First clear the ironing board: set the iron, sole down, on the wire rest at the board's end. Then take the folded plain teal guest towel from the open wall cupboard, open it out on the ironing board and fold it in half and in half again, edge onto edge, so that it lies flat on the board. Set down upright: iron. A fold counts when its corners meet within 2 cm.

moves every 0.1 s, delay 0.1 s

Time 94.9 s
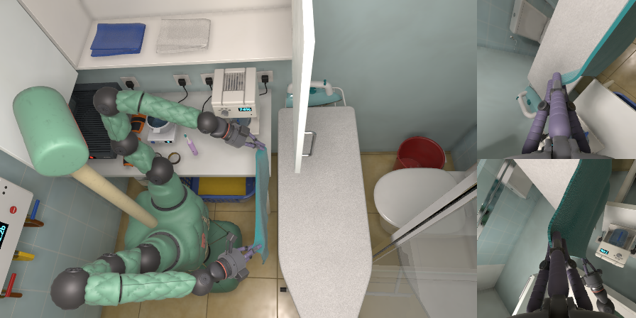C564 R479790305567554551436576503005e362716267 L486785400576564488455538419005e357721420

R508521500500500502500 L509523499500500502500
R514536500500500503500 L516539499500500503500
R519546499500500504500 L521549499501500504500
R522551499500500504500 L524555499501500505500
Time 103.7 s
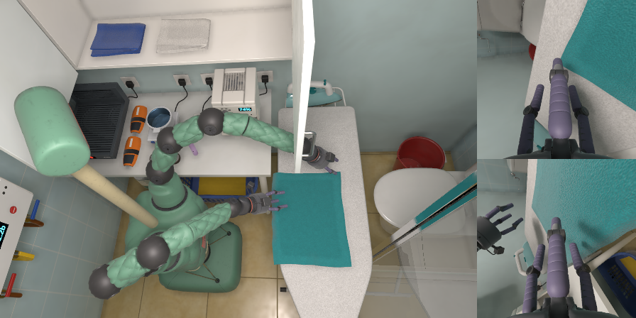C564 R499835366580554526484562423052e401751301 L558829395557582502443541429052e443746408

R468509541488499490500e513492544 L496495498503500499500
R471513539490500492500e510500546 L495495497504501500500
R478522539492501494500 L494495497505502500500
R486531539493501495500 L494496496506502501500
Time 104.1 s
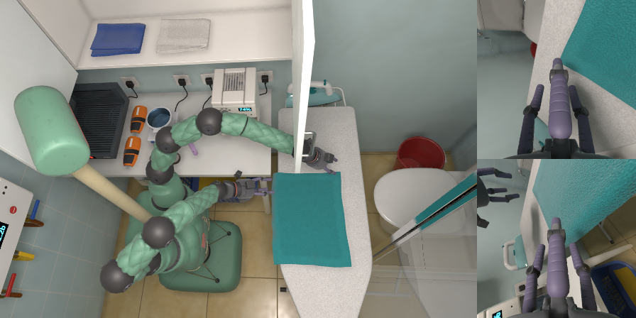C564 R488839382586548519491552415052e405750317 L557828395557582505443544431052e442744407

R493534533494501496500 L495497496507502501500
R497530525495501496500 L496498497506502501500
R499519515 L497498497
L498497498502501500500
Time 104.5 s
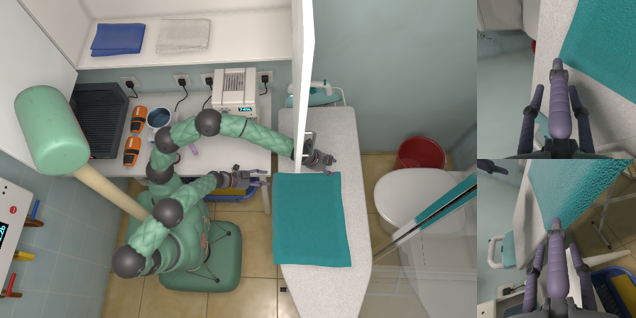C564 R486850393588545515491546412052e408758329 L556828394557582509441548436052e442744406

R499501501
R499499499
hold
hold
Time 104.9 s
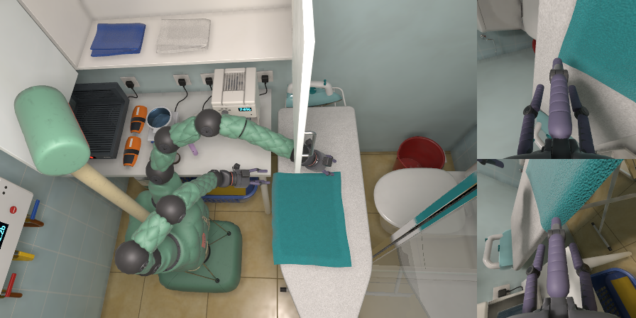C564 R486852394589544514492545411052e408761332 L555827394557582510440549437052e442744405

R505500501500500496500
R515501504501500491500
R522503505502500489500
R524501505502500490500 L499499499
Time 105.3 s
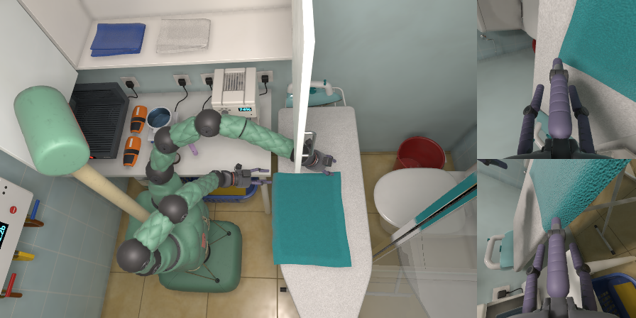C564 R489853395591538514495546411052e409763333 L555827394557582510440549437052e442744405

R521499504501500493500
R519497503
R515496502
R510495501
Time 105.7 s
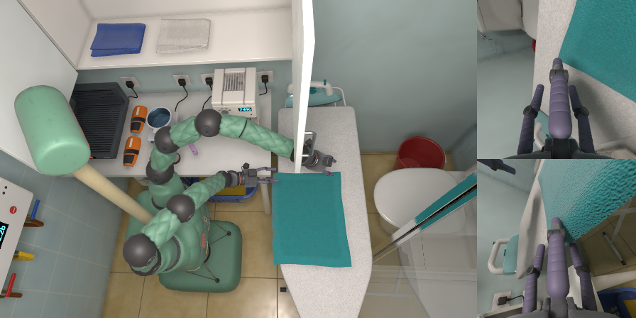C564 R497853397594531514498547412052e414769336 L556828394557582510440549437052e442744405

R504493500
R500490500
R497488499
R495486499
